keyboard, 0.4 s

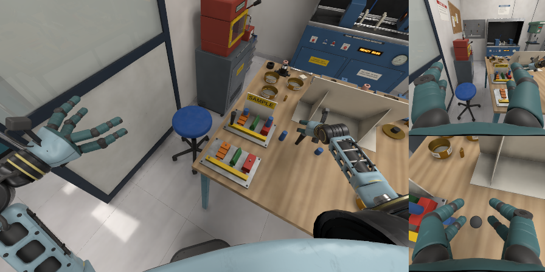R 486 627 502, 20 70 69, 96 1 -28, 42, tips 19 -29 131, 19 29 131, -19 28 131, -19 -28 131. L -250 298 272, 48 7 87, 88 3 -48, 112, tips 19 66 131, 19 -66 131, -19 -66 131, -19 66 131. Base. Camera 749, 0 81 59, 100 0 0

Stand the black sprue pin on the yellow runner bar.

R> a4 f23 s1 x2 thumb 0 1 0 index 0 -1 0 middle 0 -1 0 ring 0 1 0
